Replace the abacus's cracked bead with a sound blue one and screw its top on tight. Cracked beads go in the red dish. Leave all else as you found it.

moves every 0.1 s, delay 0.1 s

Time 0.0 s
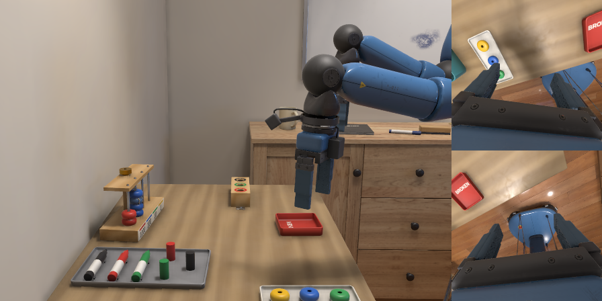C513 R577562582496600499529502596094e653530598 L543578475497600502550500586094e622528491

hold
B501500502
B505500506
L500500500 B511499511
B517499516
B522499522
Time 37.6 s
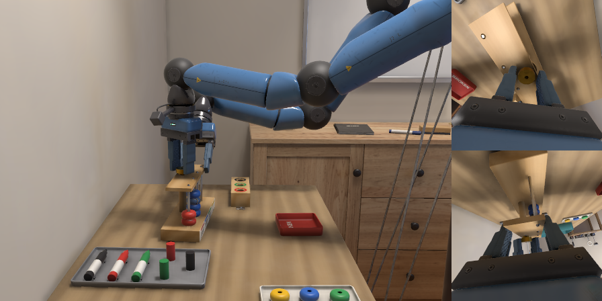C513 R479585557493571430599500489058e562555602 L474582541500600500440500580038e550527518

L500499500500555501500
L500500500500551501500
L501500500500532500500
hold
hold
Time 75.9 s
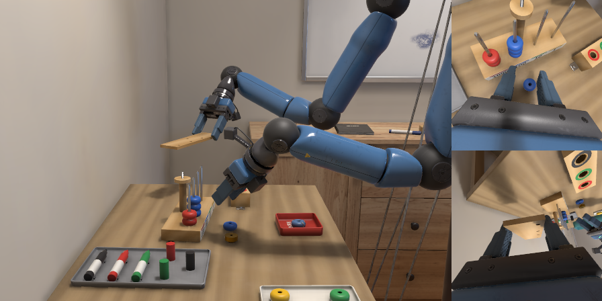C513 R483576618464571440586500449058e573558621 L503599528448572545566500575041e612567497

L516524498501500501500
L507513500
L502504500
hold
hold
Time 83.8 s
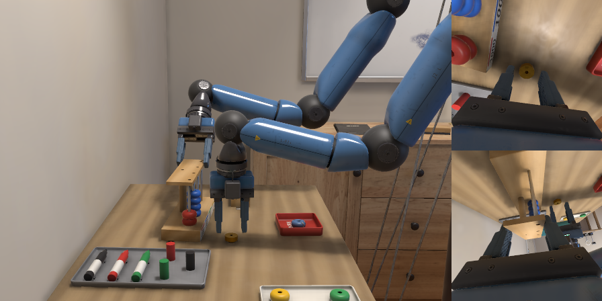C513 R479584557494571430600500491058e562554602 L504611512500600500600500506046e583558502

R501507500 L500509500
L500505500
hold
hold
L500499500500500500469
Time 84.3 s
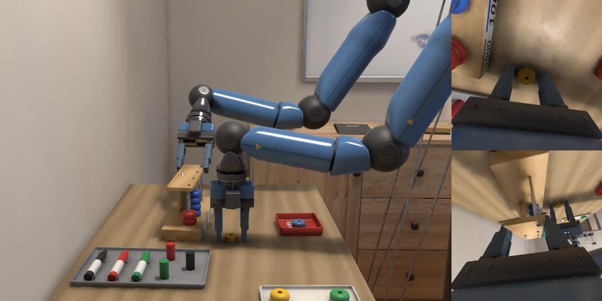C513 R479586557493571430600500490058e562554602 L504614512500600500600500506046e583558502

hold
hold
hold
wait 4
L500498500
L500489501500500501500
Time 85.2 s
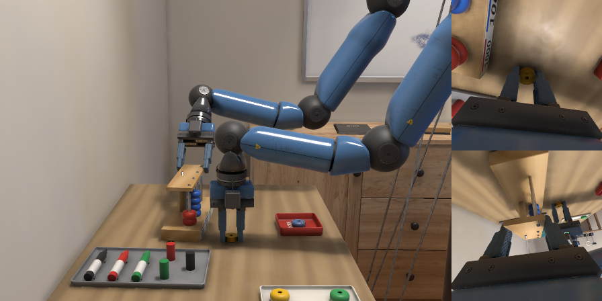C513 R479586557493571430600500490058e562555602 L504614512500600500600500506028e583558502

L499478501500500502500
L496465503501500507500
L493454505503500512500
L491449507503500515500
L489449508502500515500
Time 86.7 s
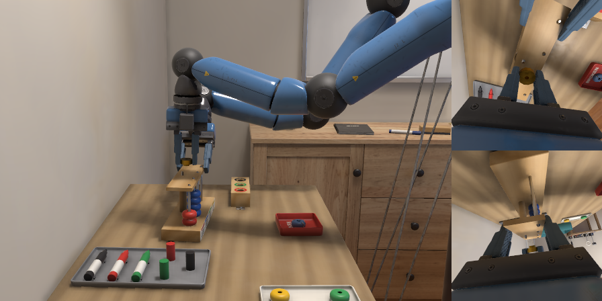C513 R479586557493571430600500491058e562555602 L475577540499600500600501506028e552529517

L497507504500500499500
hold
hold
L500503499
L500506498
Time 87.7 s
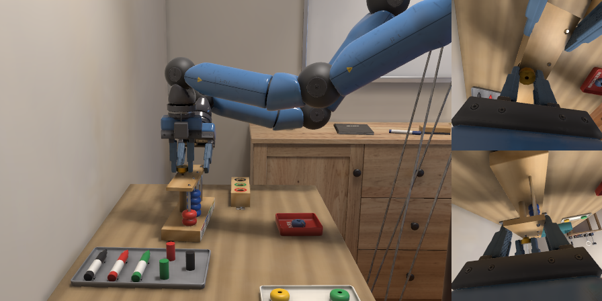C513 R479586557493571430600500490058e562555602 L474582540500600500600500504028e551527518

L500501499500542500500
L500501499500551500500
L500501499500553500500
L501501499500553500500
L501501499500553500500
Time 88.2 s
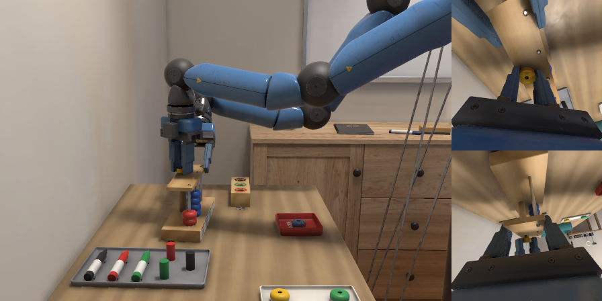C513 R479586558493571430600500490058e562555602 L474582541500600500564500423028e551527518

L501501499500553500500
L501501499500553500500
L501501499500553500500
L501501498500553500500
L501501498500553500500
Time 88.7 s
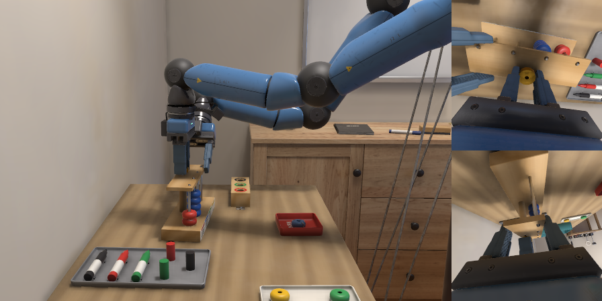C513 R479586558493571430600500491058e562555602 L474582541500600500469500405028e551527518

L501501498500553500500
L501501498500553500500
L501501498499553500500
L501501497499552500500
L501501497500552500500
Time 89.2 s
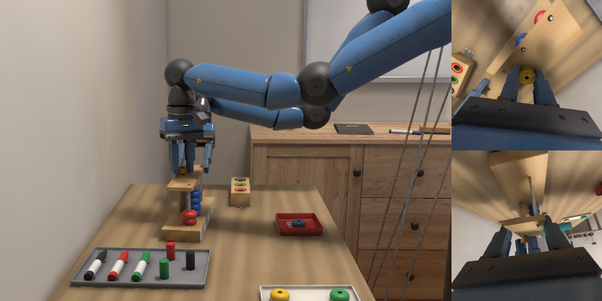C513 R479586558493571430600500490058e562555602 L474582541500600500403500475028e551527518

L500501497499553500500
L500501497499553501500
L500501497500553501500
L500501498500553500500
L500501498500553501500
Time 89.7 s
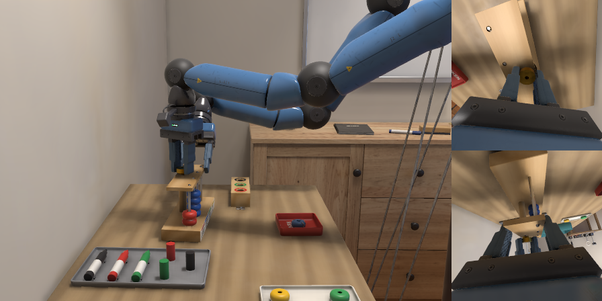C513 R479586558493571430600500490058e562554602 L474582541501600500427500569028e550527518

L500501498500553501500
L500501498500553500500
L500501498500549500500
L499501498500530500500
L499501499500511500500
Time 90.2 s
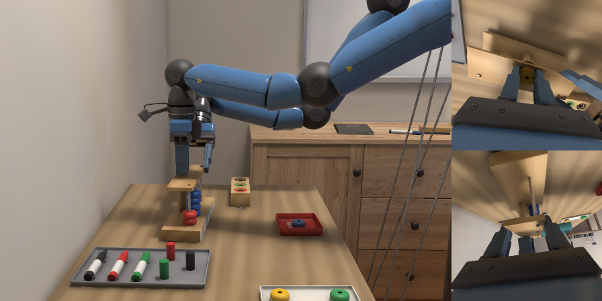C513 R479586558493571430600500490058e562554602 L474582541500600500505500600028e551527518

hold
hold
L500500500500500500500
hold
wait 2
L500499500
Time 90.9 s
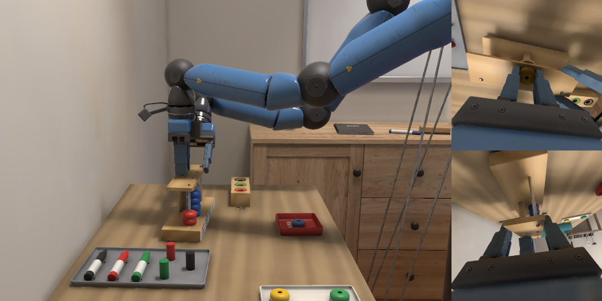C513 R479586557493571430600500490058e562554602 L474582541500600500507500600028e551527518

hold
hold
hold
L500499500500500500510
L500500500
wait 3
L500500500500485500500
L500500499500464500500
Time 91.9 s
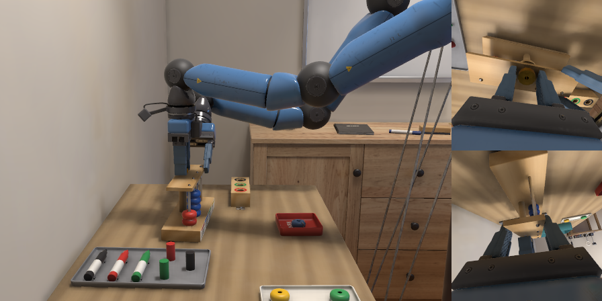C513 R479586557493571430600500490058e562555602 L474583541500600500498500600038e550527518

L500500499500451500500
L500500499500447500500
L500500500500446500500
L500500500500445500500
L501500500500445500500
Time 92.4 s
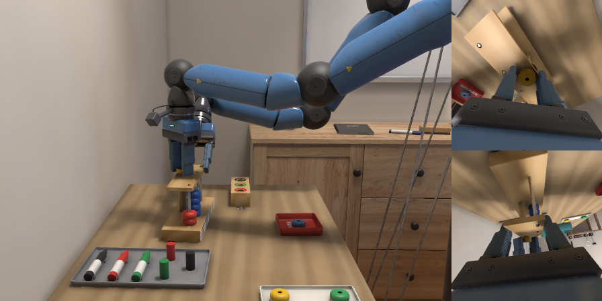C513 R479586557493571430600500490058e562555602 L474583540500600500422500562038e551527518

L501500500500446500500
L500500500500446500500
L500500500500445500500
L501499500500445500500
L501499500500446500500
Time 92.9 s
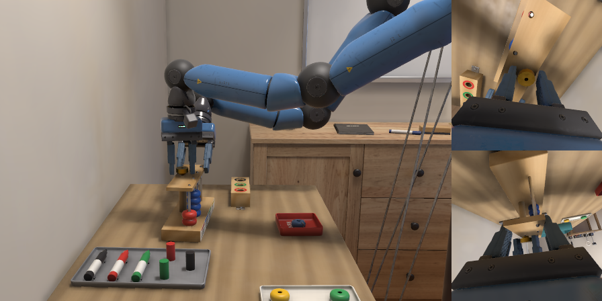C513 R479586557493571430600500490058e562555602 L474583540500600500407500463038e551527518

L500500500500446500500
L500500500500445500500
L500499500500445500500
L500499500501446500500
L500500500501446500500
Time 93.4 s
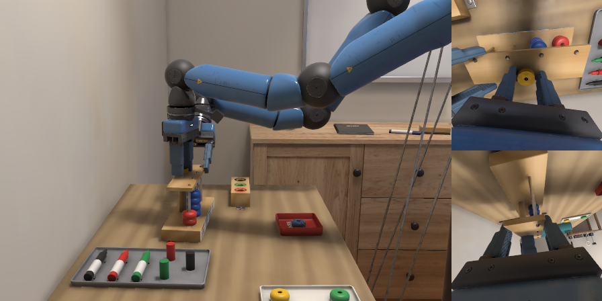C513 R479586557493571430600500490058e562555602 L474583540500600500484500401038e551527518

L501500500500445499500
L501499500500445499500
L500499500500446500500
L500500500500446500500
L500500500500445500500
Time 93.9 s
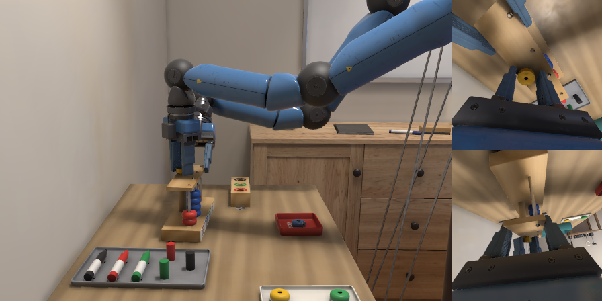C513 R479586557493571430600500490058e562555602 L474583540500600500577500436038e551527518

L500500500500445500500
L500499500500446500500
L500499500500446500500
L500499500500445500500
L501500500500445500500
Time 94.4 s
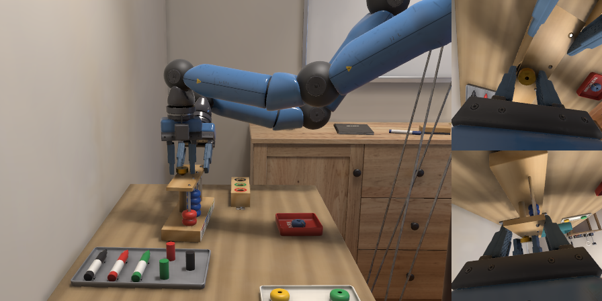C513 R479586557493571430600500490058e562555602 L474583540500600500590500544038e550527518

L501500500500446500500
L500500500500458500500
L500500500500480500500
hold
hold
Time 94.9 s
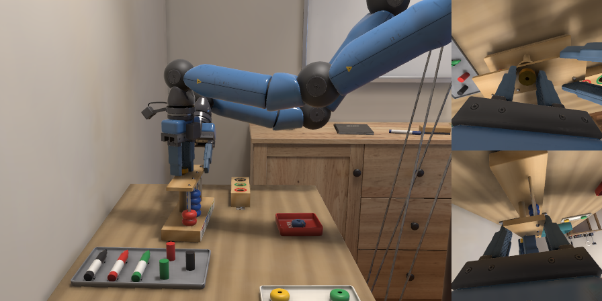C513 R479586557493571430600500490058e562555602 L474583540500600500550500587038e551527518

L500499500500500500477
hold
hold
hold
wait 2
L500500499500512500500
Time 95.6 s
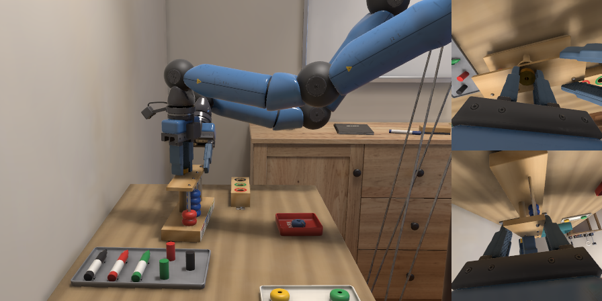C513 R479586557493571430600500490058e562555602 L474583541500600500550499587028e550527518

L500500499500535501500
L500500499500550501500
L500500499499554500500
L500500499499554500500
L500500499500555501500
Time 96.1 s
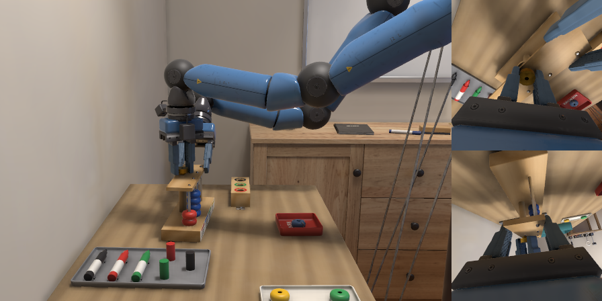C513 R479586557493571430600500490058e562554602 L474583540500600500596500529028e550527518

L500500499500555501500
L500500499500554500500
L501500499499555500500
L501500499500555501500
L501500499500555500500
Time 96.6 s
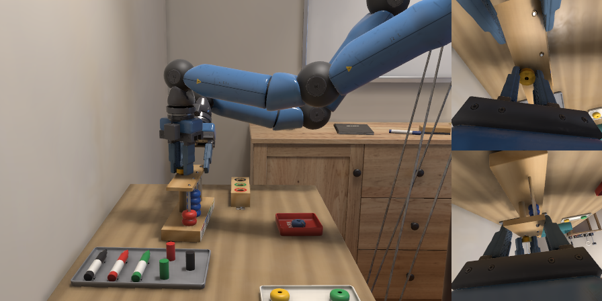C513 R479586557493571430600500491058e562555602 L474583540500600500573500432028e551527518

L500500499500554500500
L501500499500555500500
L501500499499555500500
L501500499499554500500
L501500499500554500500
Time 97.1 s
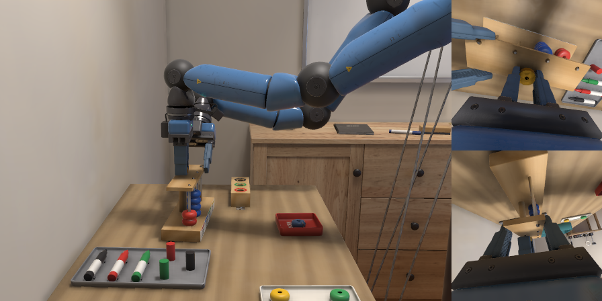C513 R479586557493571430600500491058e562555602 L474583541500600500478500402027e550527518

L501500499500555500500
L501500499500555500500
L501500499500555500500
L501500498500555501500
L501500498500554501500
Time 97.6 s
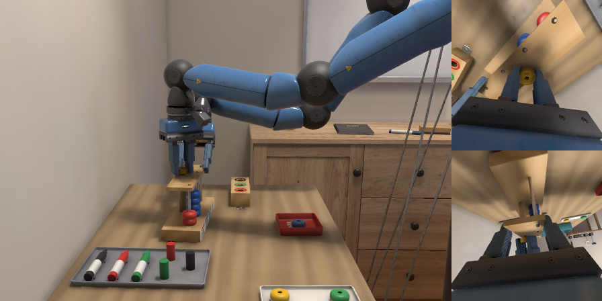C513 R479586557493571429600500491058e562554602 L474583541500600500405500470027e551527518

L500500498500554500500
L500500498500555500500
L500500498500555501500
L500500498500555501500
L500500498500554501500
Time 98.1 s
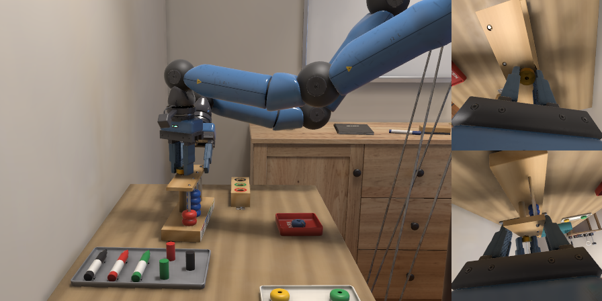C513 R479586557493571430600500490058e562555602 L474583541500600500426500567027e551527518

L500500499500554501500
L500500499500555501500
L500500499500542500500
L499500499500520500500
hold
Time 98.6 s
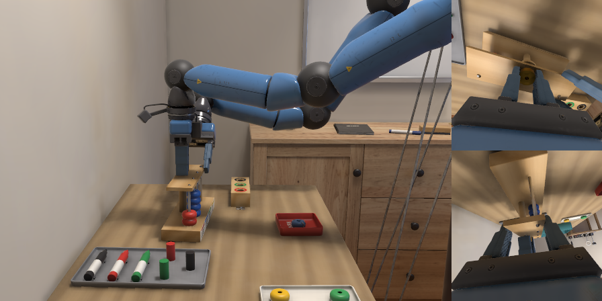C513 R479586557493571430600500491058e562554602 L474583540501600500505500600027e550527518

hold
L500500499500500501511
hold
hold
hold
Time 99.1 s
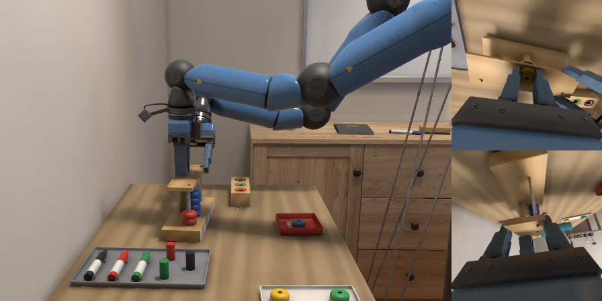C513 R479586557493571430600500491058e562555602 L474583540500600500507500600038e551527518

L500500500500496500500
L500500501500476500500
L500499500500456500500
L500499500500447500500
L500499500501446500500
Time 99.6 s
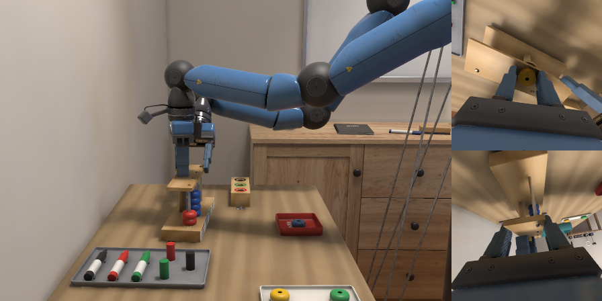C513 R479586557493571430600500491058e562555602 L474583540500600500463500593038e551527518

L501500500500446500500
L501500500500445500500
L500499500500445500500
L500499500500446500500
L500499500500446500500
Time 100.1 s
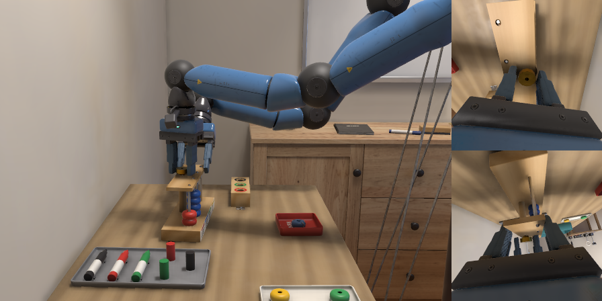C513 R479586557493571430600500491058e562554602 L474583540500600500401500515038e551527518

L501500500500445500500
L501500500500445500500
L501500500500446500500
L500499500500445500500
L500499500501445500500
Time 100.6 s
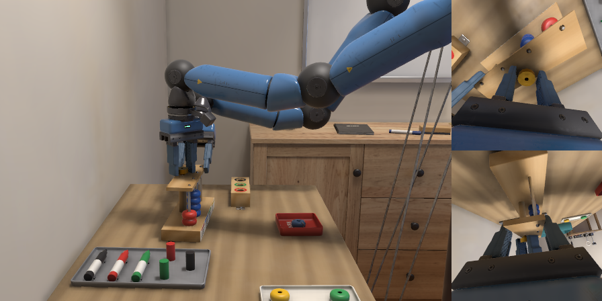C513 R479586557493571430600500491058e562554602 L474583540500600500437500422038e551527518

L500499500501445500500
L500500500500445500500
L500500500500446500500
L501499500500446500500
L501499500500445500500
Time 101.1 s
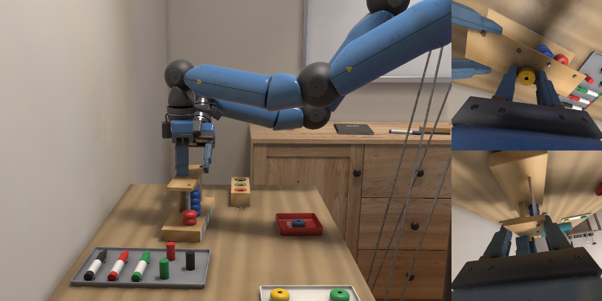C513 R479586557493571430600500491058e562555602 L474583540500600500545500411038e551527518

L500500500500445500500
L500500500501446500500
L500499500501446500500
L501499500500445500500
L500499500500445500500
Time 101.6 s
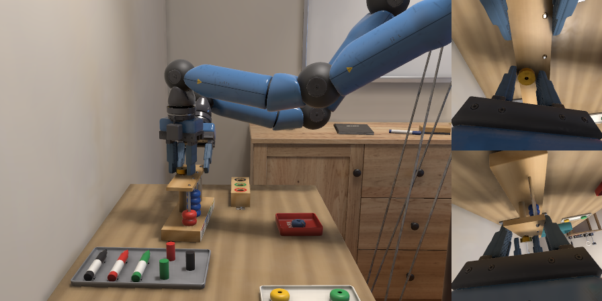C513 R479586557493571430600500491058e562554602 L474583540500600500599500483038e551527518

L500500500500446500500
L500500500500446500500
L501499500500445500500
L501499500500449500500
L500500500500469500500
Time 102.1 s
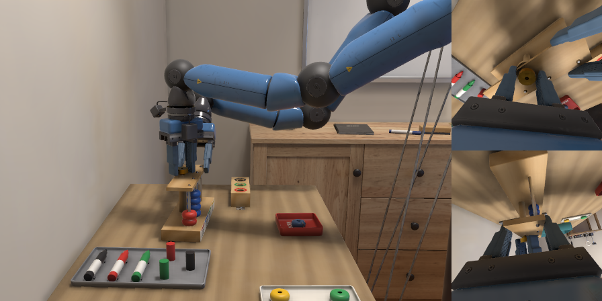C513 R479586557493571430600500491058e562554602 L474583540500600500565500576038e551527518

L500500500500489500500
hold
L500499500500500500477
hold
hold
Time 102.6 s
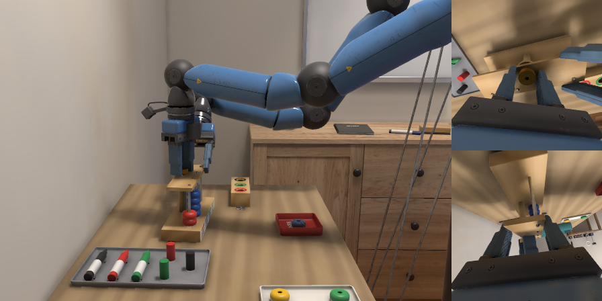C513 R479586557493571430600500491058e562554602 L474583540500600500549500587038e551527518

L501500499
hold
hold
L500500499500504500500
L501500499500523500500
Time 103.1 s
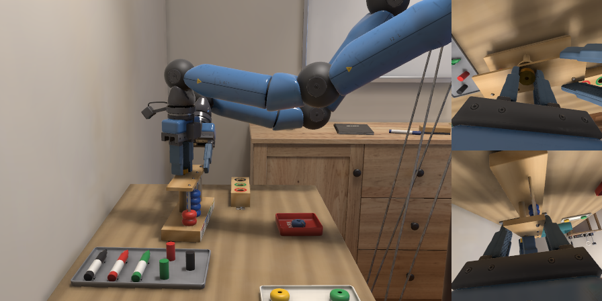C513 R479586557493571430600500490058e562555602 L474583540500600500552500586029e551527518

L501500499500544500500
L500500499500553500500
L500500499500555500500
L501500499500556500500
L501500499500555500500
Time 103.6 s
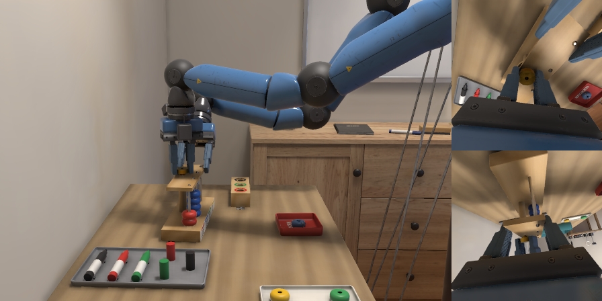C513 R479586557493571430600500491058e562555602 L474583540500600500600500509029e551527518

L500500499500555500500
L500500499500555500500
L501500499500555500500
L500500499500555500500
L500500499500555500500
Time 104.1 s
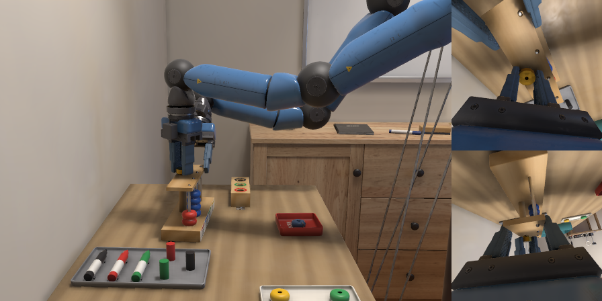C513 R479586557493571430600500491058e562555602 L474583540500600500558500418029e551527518

L501500499500555500500
L500500499500555500500
L500500499500555500500
L501500499500555500500
L500500499500555500500
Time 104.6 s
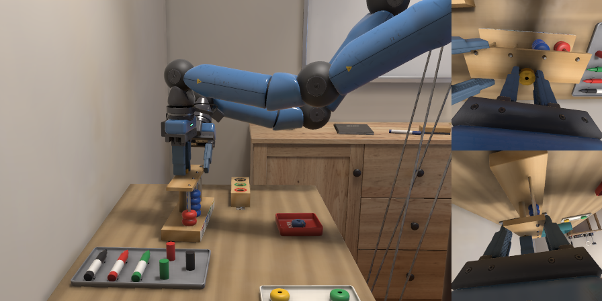C513 R479586557493571430600500491058e562555602 L474583540500600500449500414029e551527518

L500500499500555500500
L501500499500555500500
L501500499500554500500
L500500499500554500500
L500500499500555500500
